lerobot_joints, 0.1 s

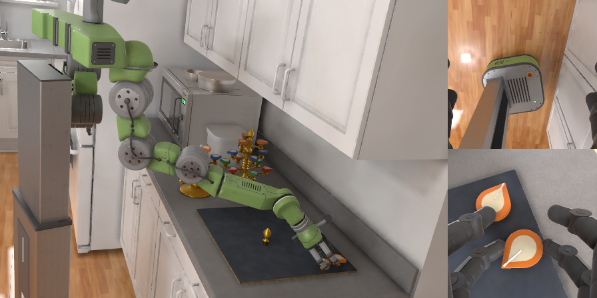R joints 38 10 61 10 15 -41 94, 620 -600 48, 59 -40 -70, -56 -83 0, 46, tips 18 -31 147, 18 31 147, -18 26 147, -18 -24 147. L joints 76 -40 93 59 121 146 -147, 164 532 128, 0 0 -100, 98 -21 0, 126, tips 18 74 147, 18 -74 147, -18 -74 147, -18 74 147. Torso joints 834. Base. Camera -549 -1490 893, 57 74 -35, 81 -57 13
{"right_j1.pos": 37.8, "right_j2.pos": 10.0, "right_j3.pos": 60.7, "right_j4.pos": 9.7, "right_j5.pos": 15.5, "right_j6.pos": -40.9, "right_j7.pos": 93.8, "right_grip.pos": 36, "right_thumb_x.pos": 18.4, "right_thumb_y.pos": -30.9, "right_thumb_z.pos": 146.6, "right_index_x.pos": 18.4, "right_index_y.pos": 31.0, "right_index_z.pos": 146.7, "right_middle_x.pos": -18.4, "right_middle_y.pos": 25.8, "right_middle_z.pos": 147.1, "right_ring_x.pos": -18.4, "right_ring_y.pos": -23.9, "right_ring_z.pos": 146.8, "left_j1.pos": 76.2, "left_j2.pos": -40.1, "left_j3.pos": 93.0, "left_j4.pos": 58.9, "left_j5.pos": 121.5, "left_j6.pos": 146.0, "left_j7.pos": -146.7, "left_grip.pos": 100, "left_thumb_x.pos": 18.4, "left_thumb_y.pos": 74.0, "left_thumb_z.pos": 146.6, "left_index_x.pos": 18.4, "left_index_y.pos": -74.1, "left_index_z.pos": 146.5, "left_middle_x.pos": -18.4, "left_middle_y.pos": -74.1, "left_middle_z.pos": 146.5, "left_ring_x.pos": -18.4, "left_ring_y.pos": 74.1, "left_ring_z.pos": 146.5, "t1.pos": 834.0, "forward.pos": 0.0, "left.pos": 0.0, "turn_left.pos": 0.0}

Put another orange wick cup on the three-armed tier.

{"right_j1.pos": 37.8, "right_j2.pos": 9.9, "right_j3.pos": 60.7, "right_j4.pos": 9.7, "right_j5.pos": 15.5, "right_j6.pos": -40.8, "right_j7.pos": 93.8, "right_grip.pos": 36, "right_thumb_x.pos": 18.4, "right_thumb_y.pos": -30.9, "right_thumb_z.pos": 146.6, "right_index_x.pos": 18.4, "right_index_y.pos": 31.0, "right_index_z.pos": 146.7, "right_middle_x.pos": -18.4, "right_middle_y.pos": 8.2, "right_middle_z.pos": 141.8, "right_ring_x.pos": -18.4, "right_ring_y.pos": -6.6, "right_ring_z.pos": 140.8, "left_j1.pos": 76.2, "left_j2.pos": -40.1, "left_j3.pos": 93.0, "left_j4.pos": 58.9, "left_j5.pos": 121.5, "left_j6.pos": 146.0, "left_j7.pos": -146.7, "left_grip.pos": 100, "left_thumb_x.pos": 18.4, "left_thumb_y.pos": 74.0, "left_thumb_z.pos": 146.6, "left_index_x.pos": 18.4, "left_index_y.pos": -74.1, "left_index_z.pos": 146.5, "left_middle_x.pos": -18.4, "left_middle_y.pos": -74.1, "left_middle_z.pos": 146.5, "left_ring_x.pos": -18.4, "left_ring_y.pos": 74.1, "left_ring_z.pos": 146.5, "t1.pos": 834.0, "forward.pos": 0.0, "left.pos": 0.1, "turn_left.pos": 0.0}
